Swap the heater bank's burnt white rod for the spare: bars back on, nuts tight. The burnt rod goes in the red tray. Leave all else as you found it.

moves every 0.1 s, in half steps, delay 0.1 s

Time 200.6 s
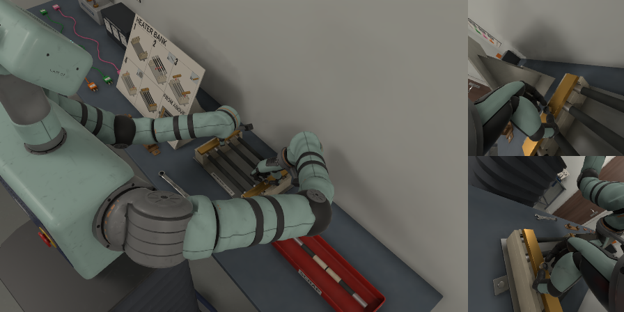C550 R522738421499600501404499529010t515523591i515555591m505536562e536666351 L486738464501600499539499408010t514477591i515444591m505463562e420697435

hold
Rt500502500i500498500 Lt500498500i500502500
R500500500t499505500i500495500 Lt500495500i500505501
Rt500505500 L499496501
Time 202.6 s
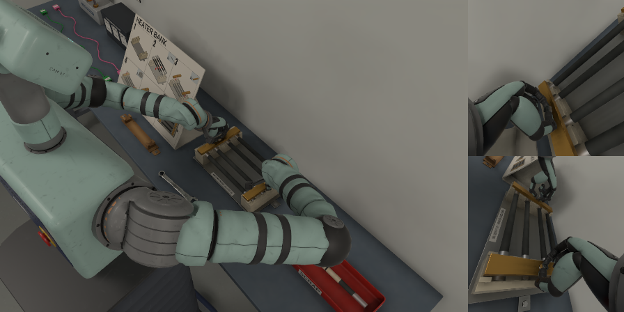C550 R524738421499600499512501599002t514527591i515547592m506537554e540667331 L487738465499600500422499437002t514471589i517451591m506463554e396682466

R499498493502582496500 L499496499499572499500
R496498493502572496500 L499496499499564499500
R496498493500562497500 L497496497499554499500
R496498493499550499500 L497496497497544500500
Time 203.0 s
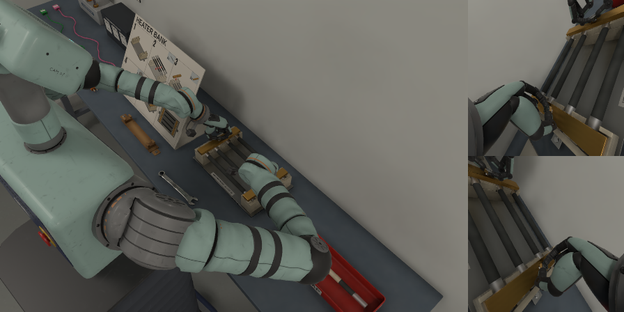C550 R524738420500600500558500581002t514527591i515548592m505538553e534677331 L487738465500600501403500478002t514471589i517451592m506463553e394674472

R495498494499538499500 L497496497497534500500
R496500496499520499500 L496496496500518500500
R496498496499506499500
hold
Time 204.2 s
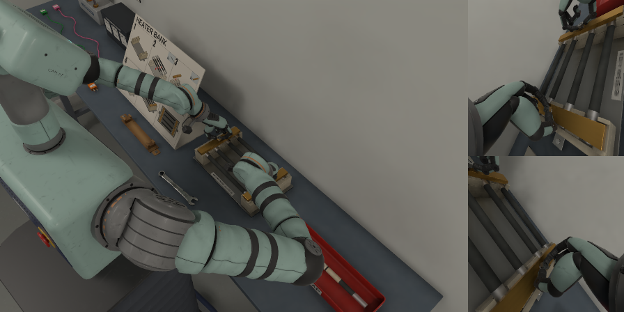C550 R524738420500600500561500579006t515526590i515550592m505538553e532681332 L486738465499600500402499481005t514473589i517448592m506463554e394671473

R504494502499408501500t500497500i499507499m500500505e541424497 L497496500501414499500t500502500i500498499
R503494503501412501500t500499500i499507499m500500505 L499496499503416500500t500501500
R497492506501420501500t500501500i500502500m500500505e530416535 L499498499503424500500i500499500
R493492504500424503500i500499500m500500505 L497498500503428500500
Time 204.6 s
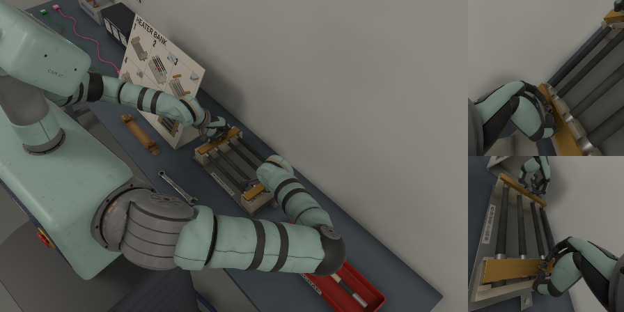C550 R524738421500600500501500600012t514523590i514557591m505537557e539667331 L486737465499600499429499430009t513476589i517445591m506463554e396682466

R499494501499430501500e508448544 L496498498503432500500t501501501i499499501m500500504e540536455
R497494503500434500500m500500503e494512517 L497500497503434500500m500500505
R490494501501432501500 L497498497503434500500i498500500m500500505
R490498498501424501500 L497496497503428500500m500500505
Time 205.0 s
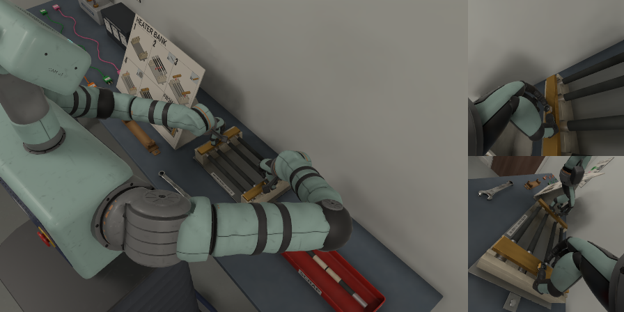C550 R523737421500600500444501583011t514523590i514556591m506537562e541660339 L486738464500600499478499402010t514476590i516444592m506464558e406692454

R494500497500414500500 L500498497503420500500
R497500497500416500500 L499498499503422500500
R499500501500432500500 L497498500501436501500m500500501e555502444
R499498501499456499500 L497498500501458501500
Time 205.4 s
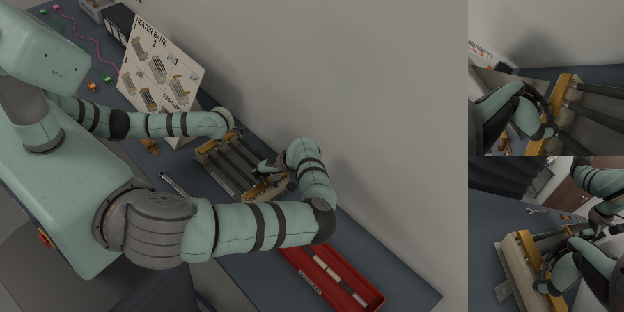C550 R523738421500600501407499537011t514523590i514556591m506537562e536666349 L486738464500600499532499405010t514476590i514445592m506464562e418696439

R497496500497482500500
R496496498 L494496497503496500500m500500501
hold
hold
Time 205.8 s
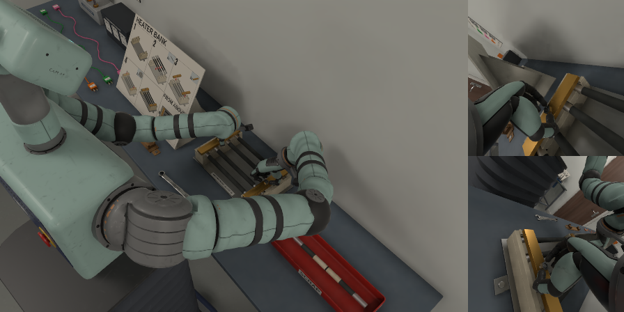C550 R522738421499600500404499529011t514523590i514556591m506537562e535667351 L486738464500600500539500408010t514476590i514445592m506464562e420696437

Rt500504500i500495500 Lt500495500i500505500
R497500500 L499496501
R497500500t500504500 Li500505500
R497498500501502499500t500498500i501495500 L497498500500502500500i501505500
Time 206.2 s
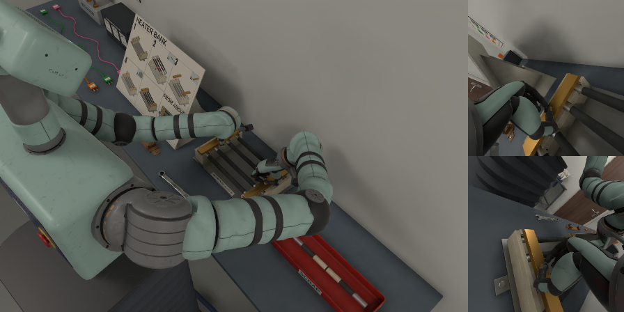C550 R522738421499600500404500529006t515526591i515552591m506537562e535667351 L486738464500600500539500408004t514473590i515449592m506464562e420695437

R497496500501508499500i501495500 L496498498500506500500t500503500i501505500
R497496500500514500500 L496498498500512500500t501500499i501503498m500500499
R499496499500524500500t500501499i500499499 L496500498500522500500t501496498i501506496m500500498
R500496497500534500500t500505498i500497498m500500499 L497500500499532499500t501492496i501508494m500500497
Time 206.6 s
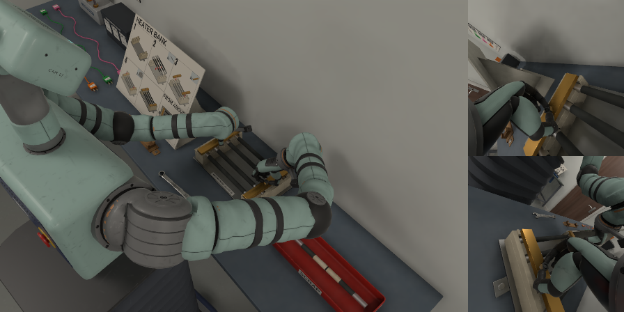C550 R522738421500600500408500540006t514524590i516548592m506537562e536667348 L486738464500600500529501404004t515473590i516451591m506464562e418696439

R500496497500546500500t501507497i501495496m500500497 L499498499499542499500
R500496497500556500500t501507498i501494497e516482464 L499498499500552500500t501492497i502509496m500500497e462484554
R499494499500566500500t501506498i501494497m500500497 L499496499500562500500t500493497m500500497
R497492500500574500500t501507497i501493496m500500497 L497496500499568501500
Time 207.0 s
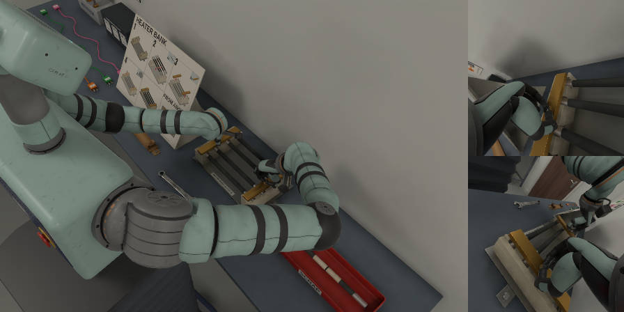C550 R523738421500600499433501574003t514526590i515548591m506537559e540663340 L486738465500600501490501400002t515472589i516451591m506464558e409693450

R499494499501574499500 L497496500497566500500m500500497e458464563
R500494497501570499500t501510496i501492496m500500497e510470491 L499496499499564499500
R500494497501570501500e498522469 L499496499499566499500
R503494494501578501500m500500498 L499496499497572500500m500500498
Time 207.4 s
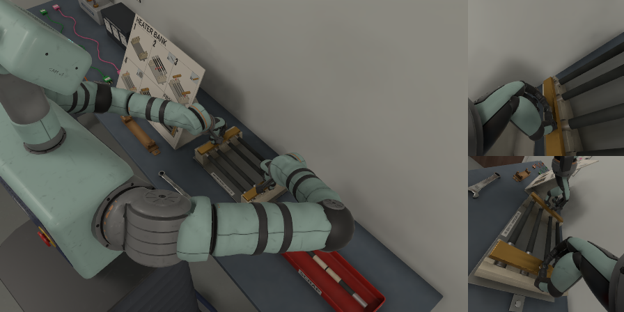C550 R523738421500600499482501598003t514527590i515547591m506537556e542659335 L486738465500600501442500418002t514471589i517451592m506464555e400685463

R505494493501584499500t502509496m500500498 L499496499497576500500
R502496493502586496500 L499494499499574499500
R499498493500580497500 L499496499499570499500t502494497m500499499
R496498493501570499500i502491495m500501498 L499496499499564499500
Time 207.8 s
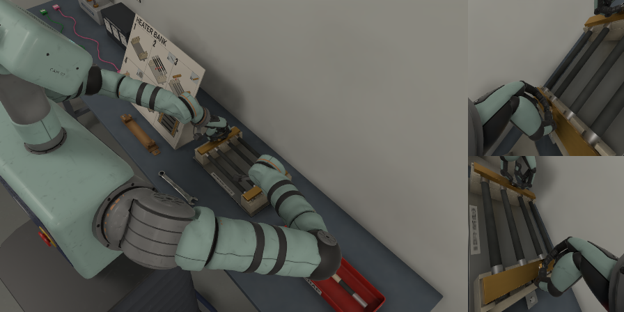C550 R524738420499600500543501590002t515527590i515548592m506537554e536674330 L487738465500600500407500462002t514471589i517451592m506463554e394675471

R496498493500560497500 L499496499499554499500
R497498494500550497500 L497496497499544501500e512458516
R496498496499536499500 L496496496499532501500
R496498496499518499500 L496496496499516499500
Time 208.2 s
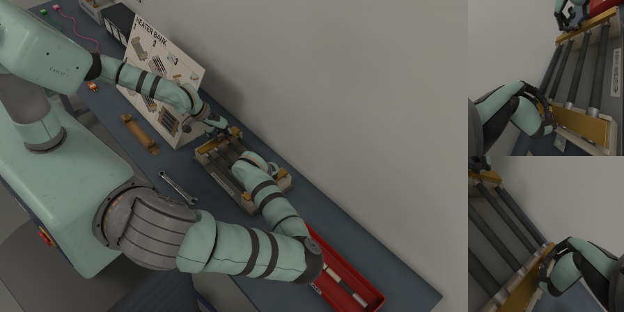C550 R524738420499600501572500570003t515528590i516548592m506538552e531681332 L487738465499600500400500494002t515471589i517451592m506463553e395669474

R496498496499506499500
hold
hold
R496498496t501505498i501494497 Lt501496498i500506497
R496500496499498499500t500501499i500498499 L496494498500496500500t500499500i500502500
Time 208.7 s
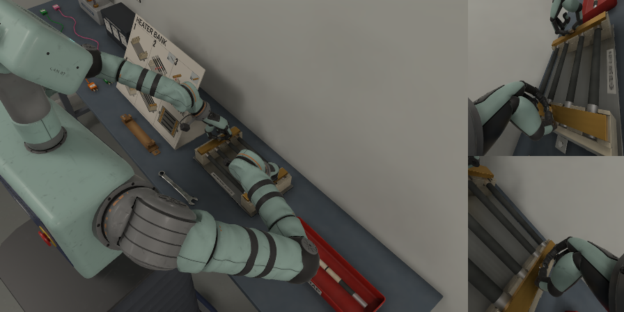C550 R524738420500600500575500566003t515528590i516548592m506538552e530683334 L487738465500600500400500499002t515471589i516451592m506463553e395667475

R496500496499492499500t500499500i500501500 L496494498500492500500t500501500i500499500
R497498497500484500500t500498500i500501500 L496496498501486501500t500502500
R499498499500466500500t500498500i500501500 L499496499501468501500t500503500i500499499
R501498499499446501500t500497500i500502500 L499496501500450500500t500503500i500499499
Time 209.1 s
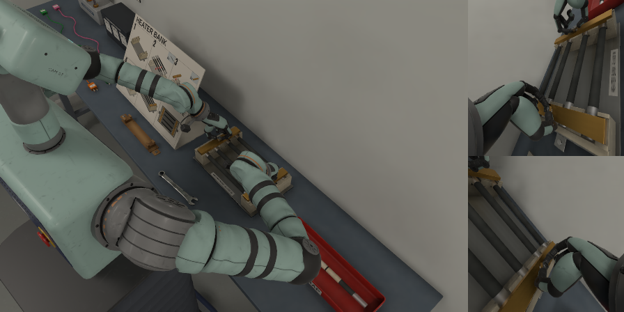C550 R523738420500600500565499576006t515526590i516550592m506538552e532681332 L487738465500600500401500486005t514473589i516448593m506463553e395669474

R503496500499424501500t500496500i499506499m500499502 L497496500500430500500t500503500i500497499
R506494503499408501500t500498501i499506500m500499506e543422499 L497496497500414500500
R503492503500412500500i498506500m500499507 L499498499501416499500
R498492504501422501500i499501500m500499506e528418534 L499498499503426500500e531542463
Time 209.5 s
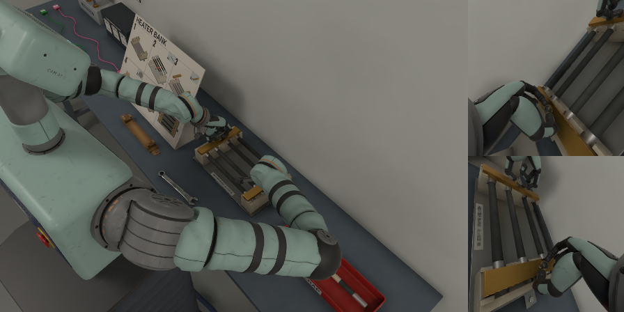C550 R524738420501600499508501600011t515523590i515556592m506537557e540666331 L486738465500600499424499435009t514476589i516445592m506463553e396681467

R494492505500426503500m500500505e522412556 L496498498503430500500i500499500m500500502
R497492503499432501500e509442548 L497498500503434500500t500501501i499499500m500500505
R497492503500436500500e496502520 L497498497503438500500m500501506
R491494502501436501500e488540505 L497498497503438500500i499500500m500501506
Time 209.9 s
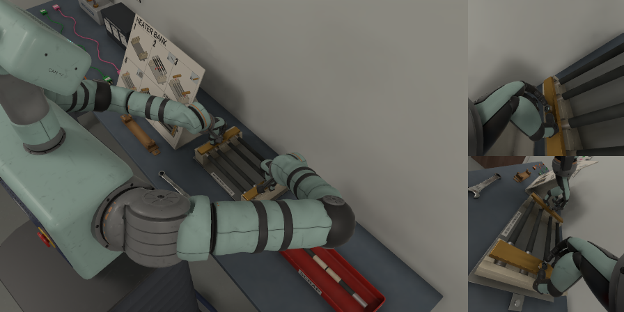C550 R524738421501600499463501593010t515523591i514556591m506537562e542655339 L486738465500600499459499409010t514476590i516444592m506463556e402686461

R490498498501432501500 L497498497503436500500i499500500m500500504
R494498497500420500500 L500496497503424500500m500500503
R497500497500414500500 L500498497501418501500
R499500499499428501500 L499498499501432501500e558506436
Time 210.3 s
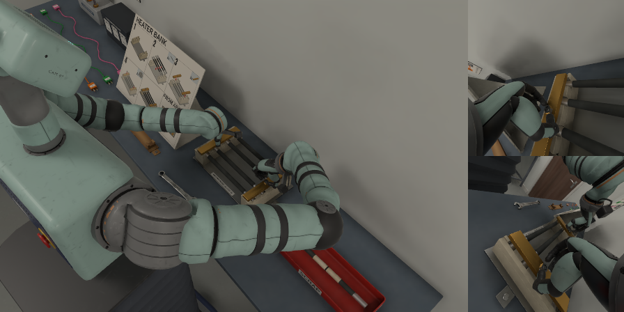C550 R522738421500600501414500551011t515523591i514556591m506537562e538665345 L486738464500600499518499402010t514477590i515444592m506464562e415695444

R499498501499448501500 L496498498501452501500
R496496501499474499500 L496498498503476500500
L496498498503492500500
hold
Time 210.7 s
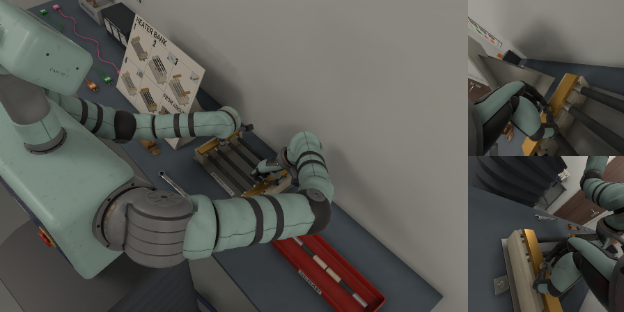C550 R522738421500600500404500529011t515523591i514556591m506537562e535666351 L486738464500600500539500408010t514477590i515444592m506464562e420695438

R499498499
R499498499500500500500
hold
Rt500504500i500496500 Lt500496500i500504500
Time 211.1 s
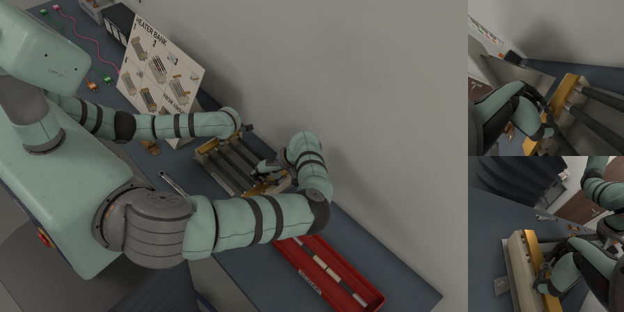C550 R522738421500600500404500529011t515523591i514556591m506537562e535666351 L486738464500600500539500408010t514477590i515444592m506464562e420695438

R497498500t500505500i500495500 L497496500t500495500i500505500
R497500500i501495500 L496494498500502500500
R497498500500502500500t500498500i501495500 L496496498i501505500
R497496500500504500500i501495500 L497498500500502500500t500503500i501505500
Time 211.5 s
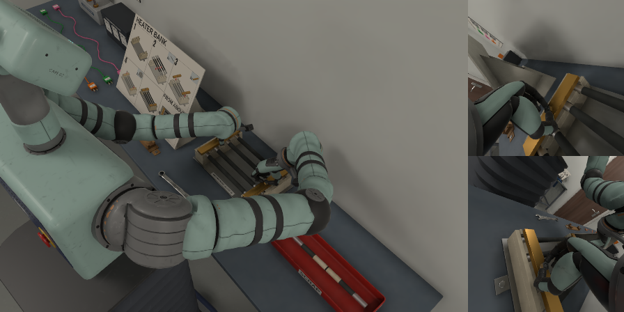C550 R523738421500600500404500530005t514526591i515551592m506537562e535666351 L486738464500600500539500408004t515473590i515449592m506464562e420695438

R497498500500508500500i500495500 L497498500499506499500t500501499i500502499
R497498500501516499500t500500499i500499499 L497500500499514499500t501497498i501504497m500500498
R499496499501526499500t500505498i500497498m500500499 L497500500500524500500t501493497i502507495m500500497
R500496497500536500500t501508496i501495496m500500497 L497498500500534500500t501493497
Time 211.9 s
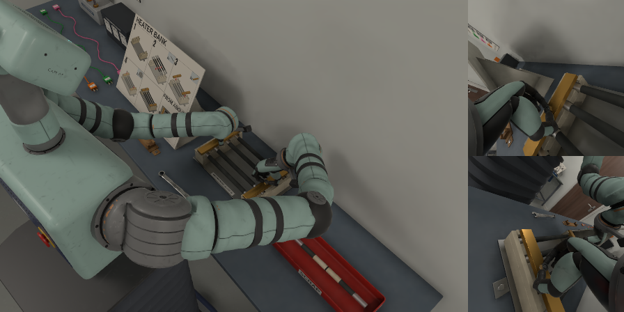C550 R522738421500600500409500541005t514524590i515548591m506537562e537666348 L486738464500600500528500404003t515473590i516451591m506464561e417695441

R500496497500548500500t501509497i502493496e514488468 L499498499500544500500t500492497i501508497m500500497e466488548
R499494499500558500500t502509497i502492496m500500497 L499498499500554500500m500500497
R497494500500568500500t501508497m500500497 L497496500500564500500
R499494499500574500500t501509497i500491496 L497496500497568500500t501493497m500500497
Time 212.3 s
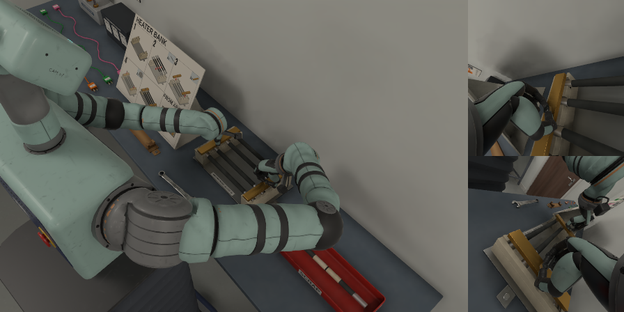C550 R523738421500600499435501576003t514526590i517547591m506537558e540662340 L486738465500600501487501401002t514472589i516451591m506463557e408692452

R500492497501572499500m500500497 L497496500497564500500e461464558
R500492497501568499500t502509496e510468493 L497496500499560499500m500500497
R499496496501568501500e494536464 L499496501499564499500
R503496494501580501500m500500498e478584447 L500496500499576499500
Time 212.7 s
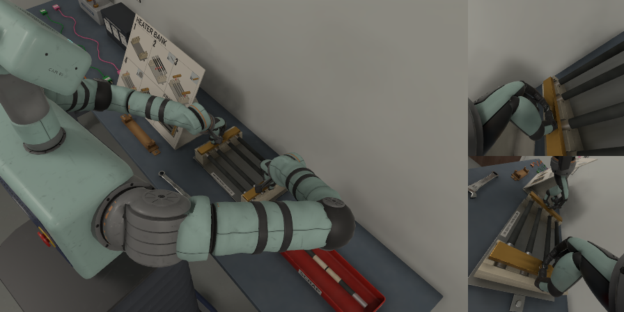C550 R523738421500600499477501597003t514527591i515547592m506537555e542656338 L486738465500600500447500415002t515472589i515451591m506463554e402686461

R505496493501590499500 L500496500500580500500i502509495m500499499
R502496493502586496500 L500496500497576500500
R497498494501578499500m500501498 L499496501497570500500
R497498494501570499500 L499496499499562499500
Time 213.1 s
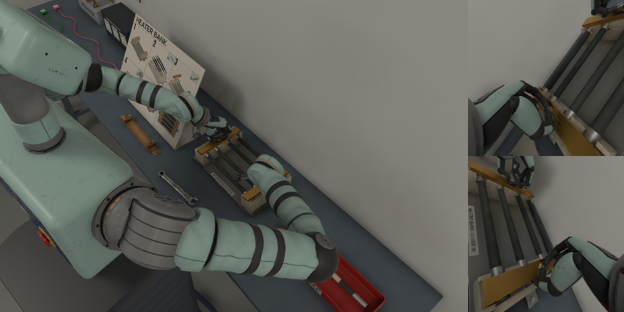C550 R524738421499600500539501592002t515527590i515547592m506537554e537673330 L487738465499600500409499459002t514472589i517451591m506463553e395676470

R496498493500558497500 L497496497499552499500
R495498494499546499500 L497498497497542500500
R496498496499532499500 L497498497499528499500
R496498496499516499500 L496496498500512500500
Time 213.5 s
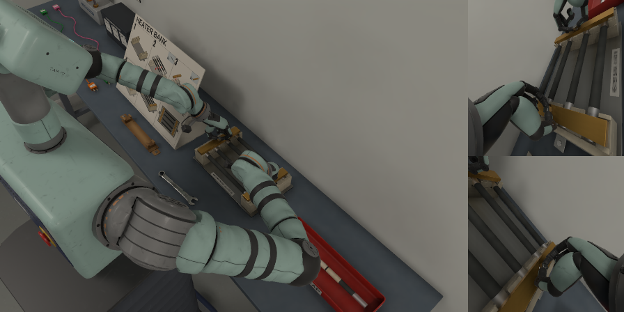C550 R524738420499600501574500567003t515527590i515547592m506538552e529684333 L487738465500600500400500497002t514471589i517451591m506463553e396666475

R496498496
hold
hold
R496500496t500504498i501495497 L496496498t501496499i499505498
R496500496499496499500t500501500i500499500 L496494498500498500500t500499500i500501500
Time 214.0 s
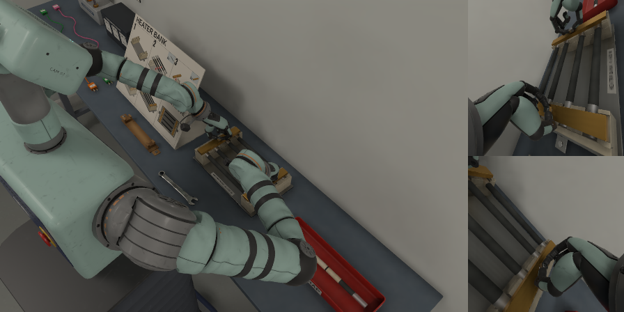C550 R524738420500600501576500565003t515527590i515547592m506538552e529685333 L487738465500600500400500498002t514471589i517451591m506463553e396666475

R496500496499492499500t500499500i500501500 L496494498500492500500t500501500i500499500
R497500497500486500500t500498500i500501500 L497496500500486500500t500502499i501499499
R500498497499466501500t500497500i500502500e523470490 L497496500500470500500t500503500i501499499
R501498499499444501500t500497500i500502500 L499496501500448500500t500504500i501499499
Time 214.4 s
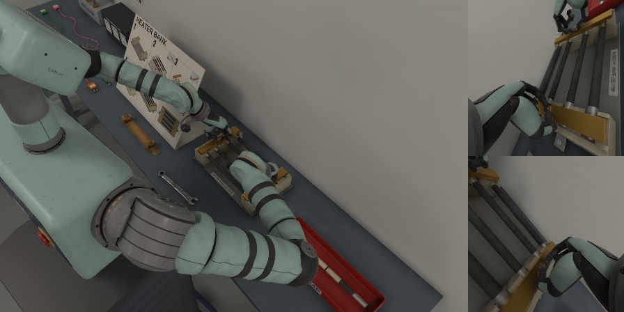C550 R524738420500600500566500576006t515525590i515550592m506538552e531682332 L486738465500600500401499486005t514473589i517448592m506463553e395668474

R503496500499424501500t499496500i499507500m500499503 L499496499500428500500i500498499
R503494503499408501500t500499500m500499505 L499496499501416499500
R501492504500410500500e539418516 L499496499503418500500e525548466
R498492504501420501500i500502500m499500505e533414535 L497498497503426500500
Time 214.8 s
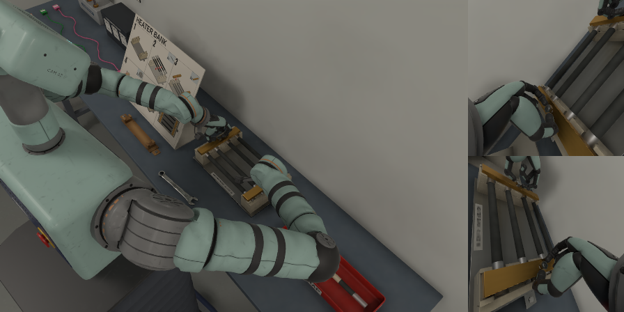C550 R524738421501600500508500600011t515523590i514556592m506537556e539667331 L486738465500600499425499434009t514476589i517446591m506463553e397679468

R496494504500424503500i500499499m499500505 L497498497503430500500i499499501m500501504
R497492503500428500500m500500505e510450543 L497498497503432500500t500501501i498499501m500500505
R497492503500432500500t499500500i500499500m500500503e494510517 L497498497503436500500m500500505
R490494501501432501500e485542511 L497498494503438500500m499500505
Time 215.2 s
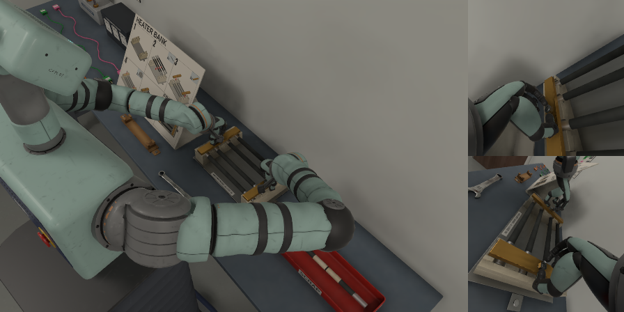C550 R524738422501600499455501589010t515523590i514556591m505537562e542658338 L486738465500600499467499406010t514476590i515445592m506463557e404687459

R489496497500426503500e481544523 L499498496501430501500m499500504
R496500496499414501500e477536546 L500498497500418500500m500500504
R499500499500416500500 L500498497503422500500m500500502
R499500501500432500500 L499498499501438501500
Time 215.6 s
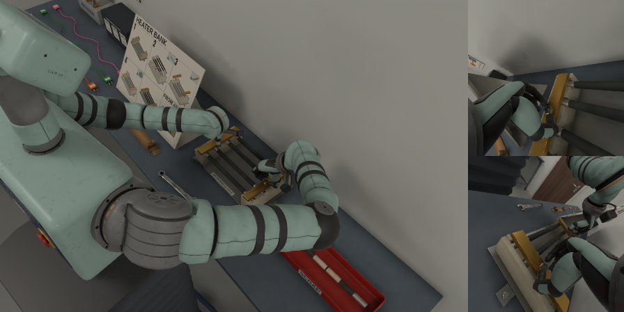C550 R523738421500600500412500547010t514523590i514556592m505537562e537666346 L486738464501600499522499402010t514477590i515445592m505463562e416694445

R497498503500458500500 L496498498501460501500
R496496501499482499500
hold
L497496497
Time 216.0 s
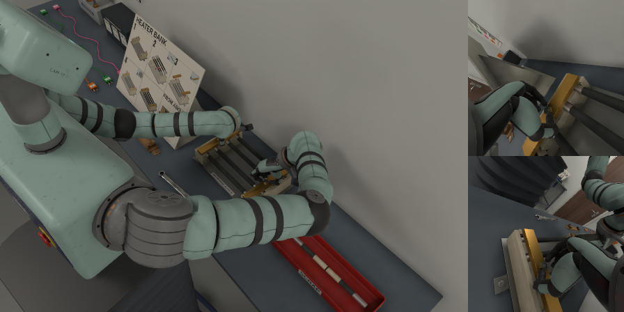C550 R523738421500600500404500529010t514523590i514556592m505537562e535667351 L486738464500600500539500408010t514477590i515445592m505463562e420694439

hold
L499498499500498500500
hold
R500498500
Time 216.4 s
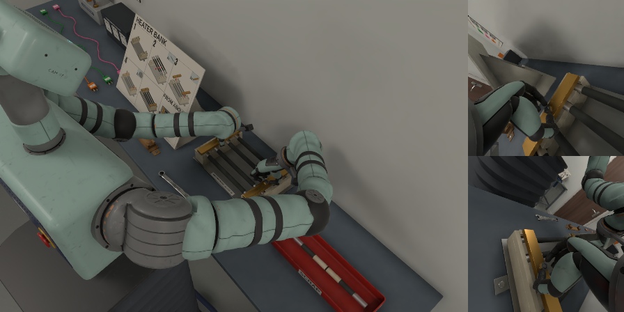C550 R523738421500600500404500529010t514523590i514556592m505537562e535667351 L486738464500600500540500408010t514477590i515445592m505463562e420694439

L497496500
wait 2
R499498499t500502500i500497500 L497496500t501498500i500503500
R499500499500502500500t501504500i501495500 L497496500500502500500t501495500i500505500
Li500505500
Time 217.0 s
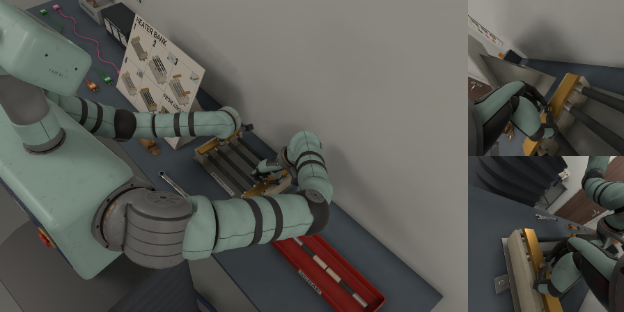C550 R523738421500600500404500529010t514523590i514555592m505537562e535667351 L486738464500600500540500408010t514477590i515445592m505463562e420694439

R496498498500502500500t500503500i500495500 L497498500500502500500i500505500
R496498498500506500500t500502500i500495500 L497498500500506500500t500503500i501505500
R497498500500514500500t500497500 L496498498500512500500t500502500i500501499
R497498500500524500500t500499499i500499499 L496498498500522500500t500498498i501504497m500500499
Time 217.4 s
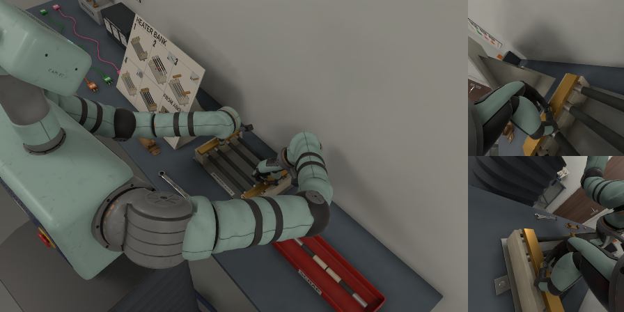C550 R523738421500600500406500533004t514527591i515550592m505537562e535667350 L486738464500600500536500407005t515474591i515451593m505463562e419694440

R499496499501534499500t501504498i501496498m500500498 L499498499500532500500t500493497i501507495m500500497e476492536
R500496497501546499500t501509496i501494496m500500497 L499498499499542499500t500494498i501506497
R500496497500556500500i501493496e516484464 L497498500499552499500t500498499i501503498m500500497
R499494499500566500500t501509496i501492496m500500497 L497498500500560500500m500500497
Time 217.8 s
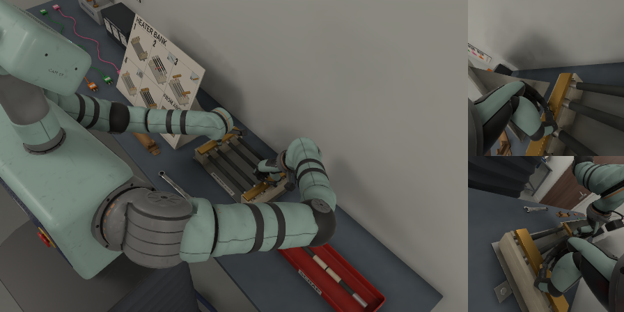C550 R523738421500600500420500560003t515527590i515548591m505537560e539665342 L486738464500600500509500400003t515473590i515451591m505463559e412692450

R499494499500574500500 L497496500500568500500
R500494497501574499500m500500497 L497496500497568500500i500504498m500500497e459462559
R500492497501572499500e510472488 L497496500497566500500t500497499i500505498
R500494497501572501500m500500497e497524470 L500496500499568499500t500496499i501507497m500500498
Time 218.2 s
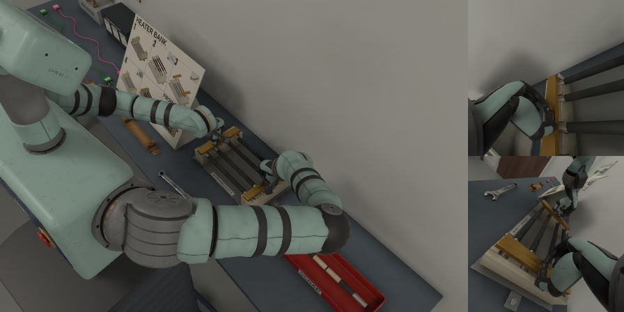C550 R523738421501600499458501591002t514527590i515548591m505537557e542658338 L486738465500600500465500407004t515473589i515450591m505463557e404687459

R502494496501580501500 L501496499499574499500t500495498i501508497m500500498
R503496494501586499500 L500494500499576499500t501494498i502508496m500500498
R502496493502584496500m500501498 L499494499497574500500t501493497i502510496m500499498
R499496493502578496500 L499496499497570500500t501492497
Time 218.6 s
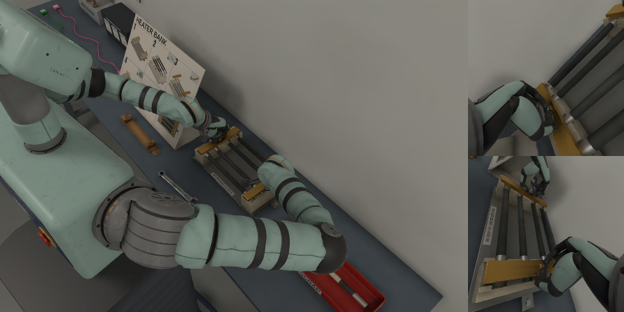C550 R524738421499600499516501599002t515527590i515548591m505537555e539668331 L487738465500600501420500440003t514473589i515451591m505463554e397678469

R497498494500570497500 L499496499499562499500
R497498494500560497500 L497496497499554499500e508454520
R497498494500548497500 L499496496499544499500
R496498496499534499500 L497498497500530500500
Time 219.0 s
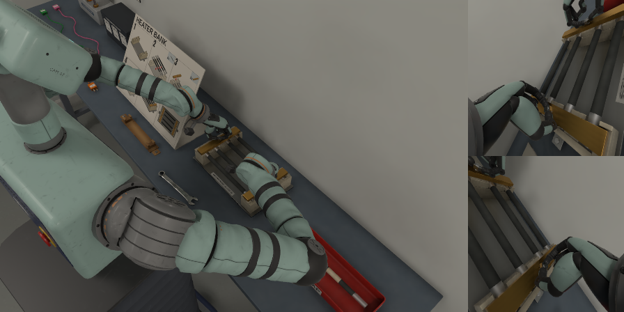C550 R524738420499600501567500574003t515528590i515548591m505538553e531682332 L487738465500600500401500488002t514472590i516451592m505462553e396666475

R496496496499516499500 L497498497499514501500
R497496497499504499500
hold
hold
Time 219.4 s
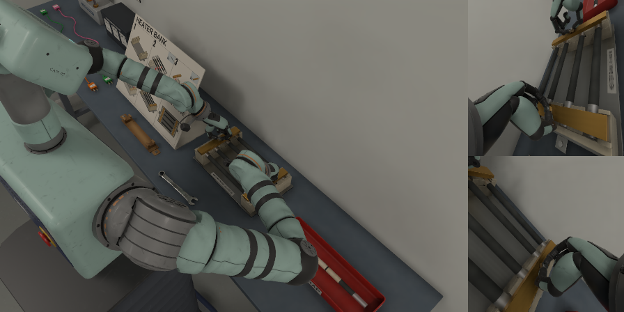C550 R524738420500600500575500566003t515528590i515548591m505538553e529684333 L487738465500600500400500498002t514471590i516451592m505462553e397664476

hold
R497498497t501507497 L496496496500498500500t502495498i501509495
R497500497500498500500t501503499i501497499 L497494497t501498499i500504498
R497498497500494500500t500499500i500501500 L497494497500494500500t500501500i499500500
R497498497500486500500t500499500 L496496498500486500500i500499500
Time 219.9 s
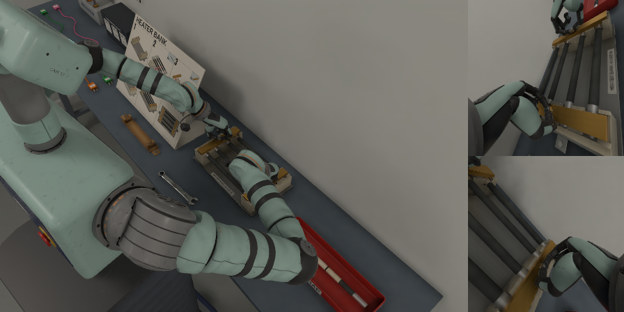C550 R524739420500600500574500567003t515527590i515548591m505538553e530684333 L487738465500600500400500498003t514472590i516451592m505462553e397664475

R499498499500466500500t500498500i500502500 L497496500500468500500t500502500i501499500
R501496501500446500500t500497500i500502500e532454487 L497496500500448500500t500503500i501499499
R504494502500424500500t499495500i499504500 L499496499500428500500t500505500i500497499
R506494503499408501500t499497500i499504500 L499496499500414500500t500502500i500497499
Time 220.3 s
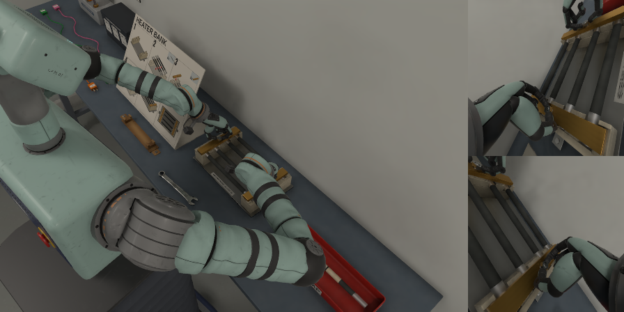C550 R524738420500600500549500587007t515525590i515551591m505538553e536675330 L486738465500600499405499469007t514474590i517448593m505462553e395672472

R501492504499412501500t500499500i499504500m500500501 L497496500503418500500i499497499
R497490506501422501500m500499504e528420534 L497498500503426500500i500499500
R496492504501426501500m500500505e523414552 L497498497503430500500i499499500m500501503
R497492503501432501500m500500505e511446547 L497498497503434500500t500501500m500500505
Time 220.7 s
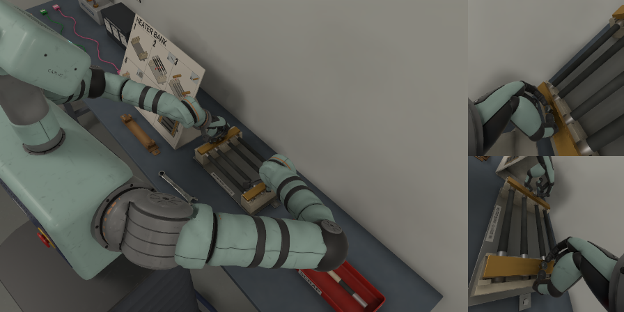C550 R523738421501600499487501599011t515523590i514555591m505537555e542658337 L486738465500600499438499421010t514476590i516445592m505462553e400682464

R497494503500436500500t500500501m500500505e495506518 L497500497503436500500m500500505
R490494501500434500500m500499504 L499498496503436500500t500501501i499500500m500500505
R489496497500428503500m500499503 L496498496503432500500m500501504e546530447
R496500496500418503500 L497498497503422500500m500501504
